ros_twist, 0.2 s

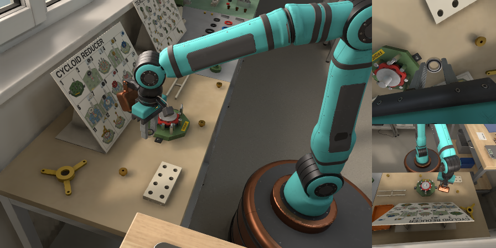R 678 163 814, 0 1 -100, 36 93 1, 34. Camera 461 851 1465, 11 -76 -64, -97 -23 10

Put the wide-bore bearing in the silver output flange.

twist: {linear: {x: -0.040, y: -0.228, z: 0.034}, angular: {x: 0.00, y: 0.00, z: 0.00}}
gripper: {position: 0.000}
